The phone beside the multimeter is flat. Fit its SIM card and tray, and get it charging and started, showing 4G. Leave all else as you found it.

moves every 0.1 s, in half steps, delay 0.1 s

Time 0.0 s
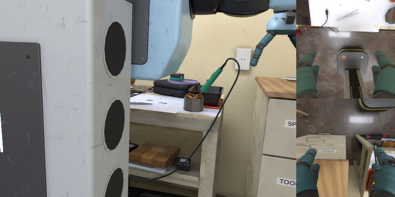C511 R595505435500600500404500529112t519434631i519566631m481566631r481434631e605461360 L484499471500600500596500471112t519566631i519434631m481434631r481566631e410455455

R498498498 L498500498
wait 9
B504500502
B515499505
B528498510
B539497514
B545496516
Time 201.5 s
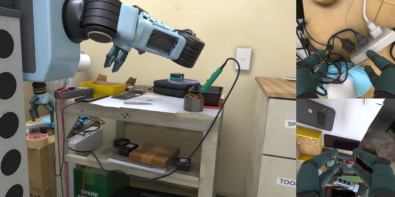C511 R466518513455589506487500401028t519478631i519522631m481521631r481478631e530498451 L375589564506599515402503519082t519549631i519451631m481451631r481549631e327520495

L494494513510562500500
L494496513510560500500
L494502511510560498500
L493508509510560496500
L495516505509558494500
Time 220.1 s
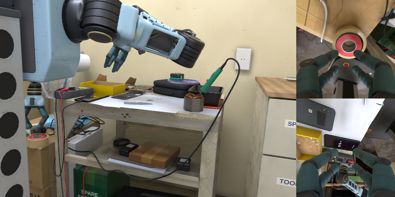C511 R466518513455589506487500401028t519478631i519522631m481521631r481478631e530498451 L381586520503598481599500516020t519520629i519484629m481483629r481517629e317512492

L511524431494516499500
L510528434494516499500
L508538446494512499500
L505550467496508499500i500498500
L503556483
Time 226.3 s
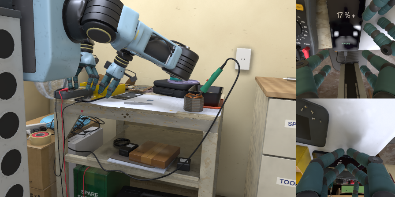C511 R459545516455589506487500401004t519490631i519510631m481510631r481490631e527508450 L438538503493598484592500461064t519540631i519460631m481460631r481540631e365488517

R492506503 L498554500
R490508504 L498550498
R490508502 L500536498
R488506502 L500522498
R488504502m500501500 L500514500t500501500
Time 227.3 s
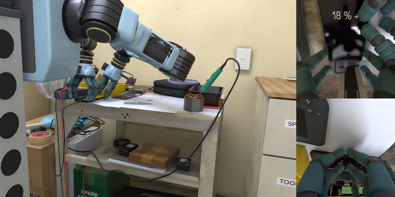C511 R455547517455589506487500401002t519491631i519509631m481508630r481490631e524509453 L438549503494599485592499461069t519542631i519456631m481460631r481540631e365492517

R490502500t500499501m500504501 Lt499500500i500504501
R490502500t500498501i500502501 Lt500499500i500504501
R488502500 Lt500498500i500505501
R488502500
R488502500 Li500506501
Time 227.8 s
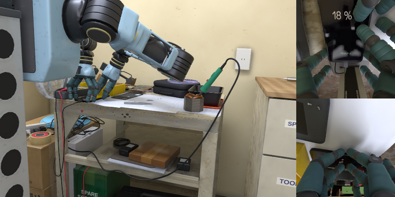C511 R454547518455589506487500401003t519491631i519510631m481509631r481490631e523510454 L438549503494599485592500461069t518542631i519457631m481460631r481540631e365493517

R490502500m500504501 Lt500498500i500507501
Rt500498501 Lt501497500
R492502499 Lt501497501i500508501
hold
Rt500497501 Lt500497501i500509501
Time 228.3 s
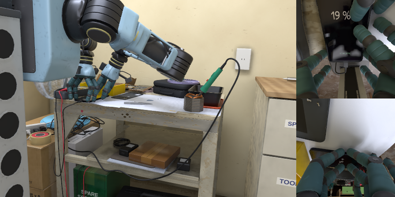C511 R453547518455589506486500401003t519491631i519510631m481510631r481490631e523510454 L438549503494599485592500461069t519542631i519457631m481460631r481540631e365492517

Li500510501
hold
Rm500503500 Li500507501m500503500r500497500
Rt499497501 Lt500493499i500513499m500512499r500489499
Lt500487498i500521498m500520497r500480497
Lt500484498i500525497m500522496r500478496
Lt500486499i500522498m500512498r500487498
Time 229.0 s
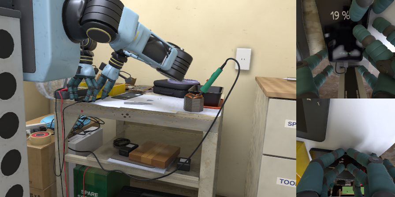C511 R453547518455589506486500401004t519490631i519510631m481510631r481490631e523510455 L438549503494599485592500461068t519540631i519457631m481469630r481532630e365493517

Lt500490499i500517499m500501500r500499500
Lt500492500i500514500m500493502r500507502
Lt500493500i500512500m500491502r500510502
L498508502t500495500i500510500m500491502r500509502
Ri500502500 Lt500493500i500511500m500495501r500505501
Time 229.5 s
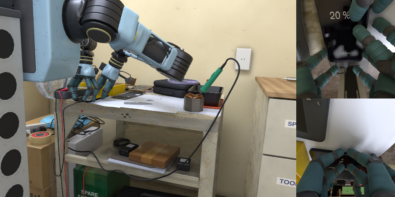C511 R453547518455589506486500401004t518490631i519510631m481510631r481490631e523510455 L438549503494599485592500461067t519540631i519456631m481475630r481525630e365493517

Lt500494500i500510500m500497501r500503501
Li500509500m500498500r500502500
Ri500501500m500504501 Lm500498500r500502500
Rt500498501 Lt500495500m500498500r500502500
hold
Li500508500
Ri500499500 Lm500499500r500501500
Rm500503501
Li500508501r500501500
Lm500499500
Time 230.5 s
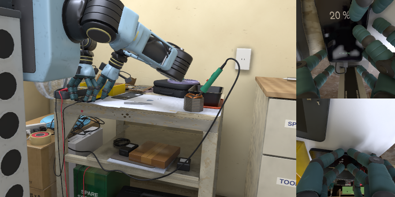C511 R453547519455589506486500401005t519490631i519511631m481510631r481490631e523510455 L438549503495599485592499461068t519540631i519456630m481468631r481532631e365493517

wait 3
Rm500502500
hold
hold
R496502499500502500500 Lt500491500i500514500m500505500r500495500
R496502499500504500500 Lt500486499i500523499m500514498r500486498
R496502499500506500500 Lt500479497i500532495m500522494r500478494
R496502501500508500500 Lt500481497i500530496m500517495r500483495
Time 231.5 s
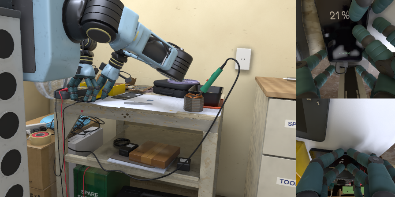C511 R453547519455589506486500401004t519490631i519510631m481510631r481490631e523510454 L438549503494599485592499461068t519540631i519456631m481472630r481528631e365493517

R496502501500510500500 Lt500485499i500524498m500504499r500496499
R496500501500510500500t500498501 Lt500489499i500520499m500493502r500507502
Rm500502500 Lt500491500i500516500m500488504r500512504
Lt500492500i500514500m500489503r500511503
Lt500493500i500512500m500491502r500509502
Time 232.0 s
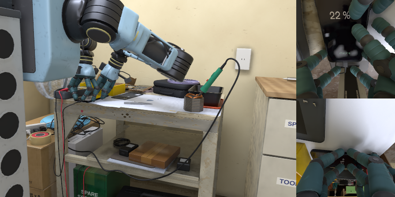C511 R453547519455589509480500402004t518490631i519510631m481511631r481490631e523510454 L438549503494599485592500461067t519539631i519456631m481480629r481520629e365493516

R494502501 Lt500494500i500511500m500493501r500507501
Li500510500r500505500
R492502501 Lt500495500m500496500r500504500
R492502501 Li500509500r500503500
R492502501 Lt500494500i500511500m500499500r500501500
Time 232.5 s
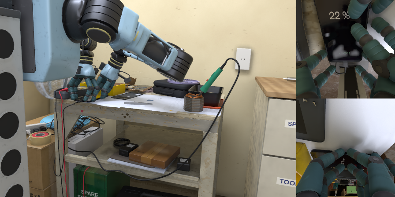C511 R453547519455589509480500402004t519490631i519510631m481511631r481490631e523510454 L438549503494599485592499461068t519540631i519456630m481470631r481530631e365493517

R492502501 Lt500491500i500516500m500505500r500495500
Rm500501500 Lt500488499i500521499m500510498r500490498
R494502499 Lt500487499i500522499m500510498r500490498
Lt500489499i500519499m500504499r500496499
Rm500500501 Lt500492500i500516500m500498501r500502501
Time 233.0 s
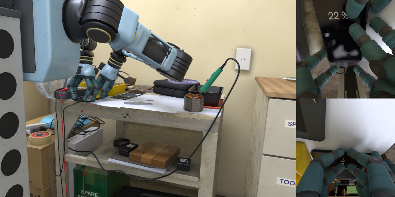C511 R452547519455589509479500402004t519490631i519510631m481511631r481490631e522510455 L438549503494599485592499461067t519539631i519455630m481477629r481524630e365493517

Lt500493500i500514500m500494501r500506501
Lt500494500i500513500m500494501r500506501
Rt499498501 Li500512501m500494501r500506501
Lt500495501i500511501
Lt500496500i500510500m500496500r500504500
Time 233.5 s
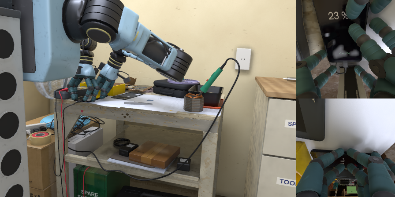C511 R452547519455589509479500402004t519490631i519510631m481510632r481490631e522510455 L438549503494599485592499462068t519539631i519455630m481472630r481528630e365493517

Lm500497500
R494502501m500500499 Lt500494500i500513500m500501500r500499500
Lt500491499i500518499m500506499r500494499
Lt500488499i500523499m500512498r500488498
Li500522499m500509498r500491498
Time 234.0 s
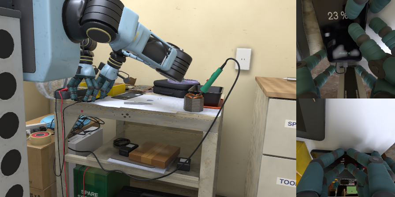C511 R452547520456589509479500402004t519490631i519510631m481510631r481490631e522510455 L438549503494599485592499462068t519539630i519455630m481472630r481528630e365493516

Lt500491500i500518500m500502500r500498500
Rt499498500 Li500517500m500497501r500503501
Lt500493500i500515500m500494501r500506501
Rt499499500 Lt500494500i500513500m500494501r500506501
Lm500495501r500505501
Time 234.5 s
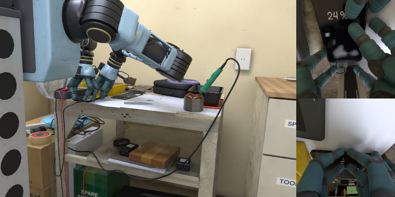C511 R452547520455589509479500402005t519489631i519510631m481510631r481490631e522510455 L438549503494599485592500462068t519539631i519455630m481474630r481526630e365493517

Rt499499501 Lt500495501i500512501m500496501r500504501
Rm500501501
Lt500495500i500511500m500498500r500502500
Rt499500501 Li500511500
Rm500501500 Lt500494500i500513500m500501500r500499500
Li500515500m500502500r500498500
R494502499t499500500
Li500514500m500501500r500499500
Lt500495500i500513500m500499500r500501500
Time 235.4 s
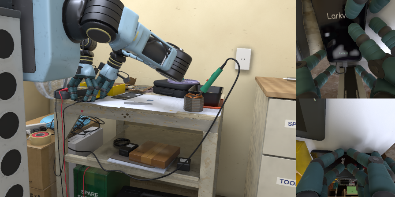C511 R452547520456589509479500402004t518490632i519510631m481510631r481490631e522510455 L438549503494599485592499462068t519539631i519454631m481471631r481529631e365493517

Li500512500
Lm500498500r500502500
hold
Lt500496500i500511500
hold
Lt500495500i500513500m500501500r500499500
Lt500494500i500514500
Rt500500499
Li500513500
R503500495t500487499i500512500m500514500r500488500 Lt500496500i500512500m500499500r500501500
R517496489t500478499i500519500m500523499r500482500 Lt500501501i500507501m500492501r500507501
R530484485502498500500t499476500i500521500m500525499 Lt500506501i500501501m500485501r500514501
R538464482502494500500i500518499m500525498 Lt499508501i500499501m500484500r500516500
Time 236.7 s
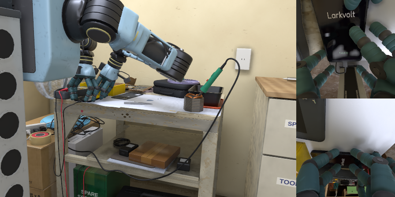C511 R453547519456589509479499402029t519475630i519520631m481516631r481479632e523510454 L438549503494599485592499461070t519541631i519454631m481467631r481533631e365493516

R540444481502490502500t500497500i500509499m500524498 Lt499506500
R534430482500488502500t500504501i500501500m500525498 Li500498500
R528432487500488500500t501506501i500496501m500517499
R527432492500488500500
R527432492500488500500m500506501 L498506502i500496500
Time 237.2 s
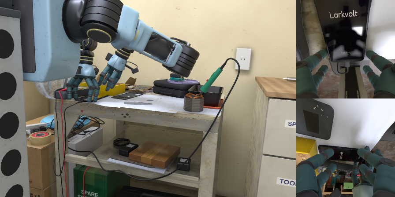C511 R461536516455589507485500401044t518470631i519530631m481538629r481472631e527506452 L438549503494599486592500460077t518548631i519456631m481453631r481547631e365492516

R527432492500488500500t500501500m500497502 Lt501500500i500495500
R525436494500490500500m500488502
R523442494500490500500m500486502 Lt501499501i500494501
R517456495 L496504501
R510474496m500494500
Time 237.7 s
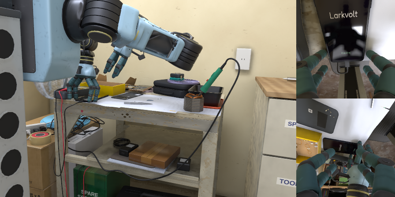C511 R466522515455589504492501400041t519472631i519528631m481532631r481472631e529500452 L438549503493599485592500461077t518548631i519455631m481453631r481547631e366493516

L496504501t501498500i500494500
Lt501499500i500499500m500502500r500498500
Lt500493500i500510500m500512500r500489500
Lt500487500i500520499m500521499r500479499
L498502500t500486500i500522499m500520499r500480499
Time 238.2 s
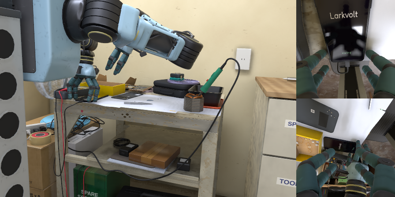C511 R467520515455589503493500400041t519472631i519528631m481528631r481472631e529499452 L438549503493599485592500461076t519547631i519454631m481458631r481542631e365492516

Li500518499m500512499r500488499
Lt500494500i500509500m500498500r500502500
L498502498t500496500i500506500m500492501r500508501
hold
Lr500505500
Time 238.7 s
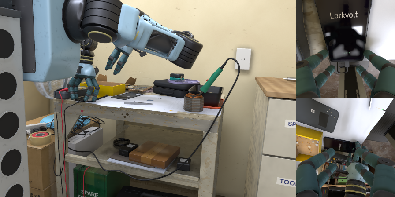C511 R467520515455589503493500400041t519472631i519528631m481528631r481472631e529499452 L438549504493599484592500461069t519543631i519458631m481468631r481532631e365492517

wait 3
Lt500498500i500503500m500496500r500503500
Lt500502500i500498500m500491500r500508500
Lt500505500i500494500m500488500r500512500
Li500494500m500490500
Lt500504500i500494500
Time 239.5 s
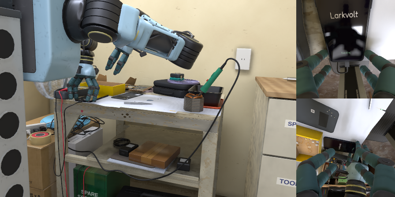C511 R467520515455589503493500400041t519472631i519528631m481528631r481472631e529499452 L438549503493599484592500461072t519545631i519457631m481458632r481541631e365492517

Lt500503500i500494500
Li500494500
hold
hold
hold
hold
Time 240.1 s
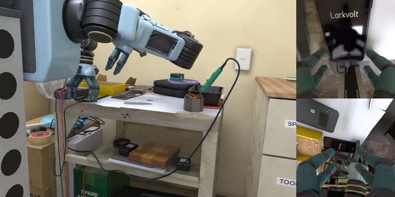C511 R467520515455589503493500400041t519472631i519528631m481528631r481472631e529499452 L438549503493599484592500461082t519549631i519450631m481453632r481547631e365493516

Li500498499
Li500499499
hold
Lt499500499i500502500
L500500498
hold
Lt500499500i500503500
Li500503501
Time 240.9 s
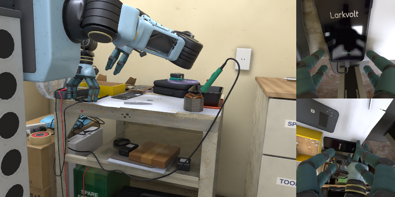C511 R467520515455589503493500400041t519472631i519528631m481528631r481472631e529499452 L438549503493598484592500461083t518549630i519450630m481453632r481547631e365493516

Lt501499501i500503501
L498490498i500503501
L498474498
L498452500i500501500
L498432498
L495420495498500500500i500499500
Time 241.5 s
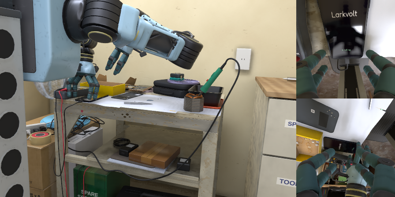C511 R467520515455589503493500400041t519472631i519528631m481528631r481472631e529499452 L438545503494598484592500461079t519548631i519453631m481453632r481547631e365491517

L488414490496498503500
L481414483492498503500
L472418476489498506500
Re498500502 L469426473487498506500e486456502
L472436474487498506500e486454500
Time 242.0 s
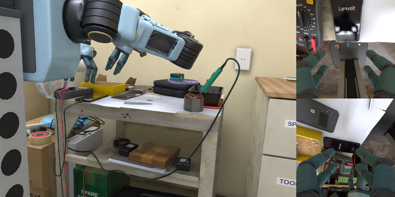C511 R467520515455589503493500400041t519472631i519528631m481528631r481472631e529499452 L435528501492598481593500462080t519548631i519452631m481453632r481548631e364484517

L479454481e490464500
L488474488494500503500
hold
hold
hold
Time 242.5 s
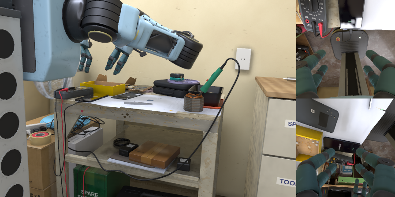C511 R467520515455589503493500400041t519472631i519528631m481528631r481472631e529499452 L431519497490596475593500463080t519548631i519452631m481453632r481548631e362478517

hold
hold
hold
hold
hold
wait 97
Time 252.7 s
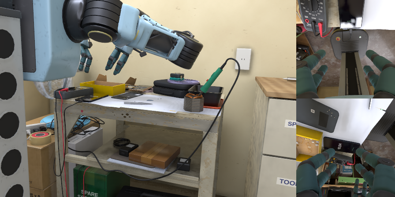C511 R467520515455589503493500400041t519472631i519528631m481528631r481472631e529499452 L431519497490596475593500463080t519548631i519452631m481453632r481548631e362478517

hold
hold
hold
hold
hold
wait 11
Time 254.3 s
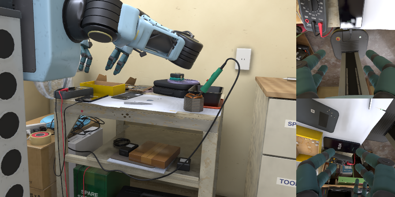C511 R467520515455589503493500400041t519472631i519528631m481528631r481472631e529499452 L431519497490596475593500463080t519548631i519452631m481453632r481548631e362478517

hold
hold
hold
hold
hold
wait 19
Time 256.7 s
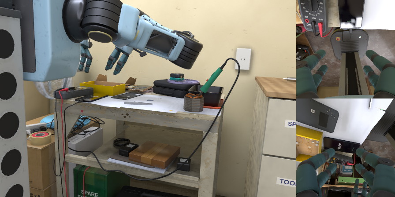C511 R467520515455589503493500400041t519472631i519528631m481528631r481472631e529499452 L431519497490596475593500463080t519548631i519452631m481453632r481548631e362478517

hold
hold
hold
hold
hold
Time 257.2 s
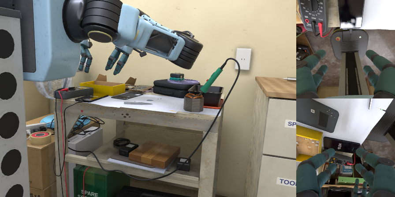C511 R467520515455589503493500400041t519472631i519528631m481528631r481472631e529499452 L431519497490596475593500463080t519548631i519452631m481453632r481548631e362478517

hold
hold
hold
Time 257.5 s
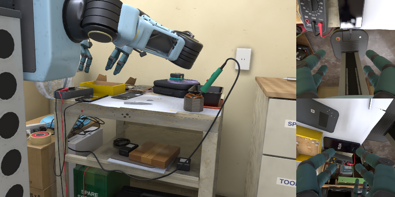C511 R467520515455589503493500400041t519472631i519528631m481528631r481472631e529499452 L431519497490596475593500463080t519548631i519452631m481453632r481548631e362478517

hold
hold
hold
hold
hold
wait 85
done
